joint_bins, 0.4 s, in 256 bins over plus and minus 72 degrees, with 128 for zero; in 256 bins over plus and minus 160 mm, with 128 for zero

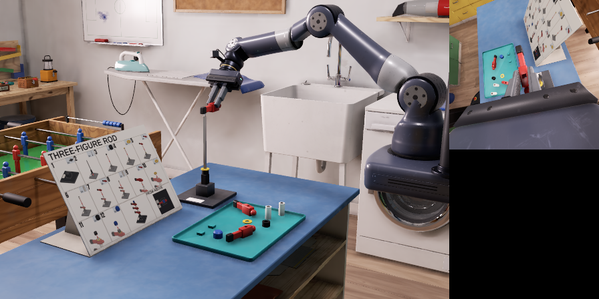R joints 4 62 40 45 84 76, 688 114 1075, -1 71 -71, 100 2 1, 18. Torso joints 588. Base. Camera -308 1640 1407, 51 -82 -26, -85 -53 0

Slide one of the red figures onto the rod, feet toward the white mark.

127 139 107 128 135 136 23 128 128 128 128
